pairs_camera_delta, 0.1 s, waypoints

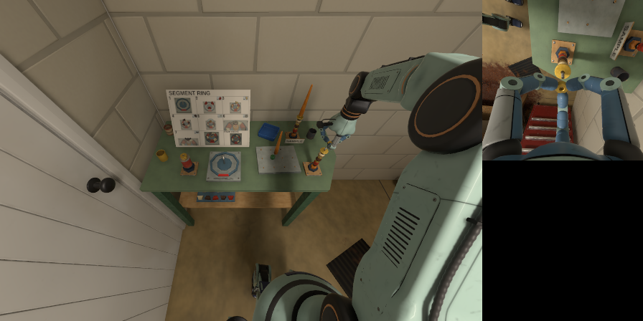R 369 -71 674, 0 58 82, 39 -75 53, 15, tips 0 -17 132, 12 8 132, -13 8 133. Base. Camera 713, 0 -58 -82

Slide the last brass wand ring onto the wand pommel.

position x=+0 y=+2 z=+5 rotation rx=-0.1 ry=+0.1 rz=-0.3 grip=-14 thumb thumb_x=+0 thumb_y=+2 thumb_z=-1 index index_x=-4 index_y=-2 index_z=-2 middle middle_x=+4 middle_y=-2 middle_z=-2 | base forward=+0 left=+0 turn_left=+0.0
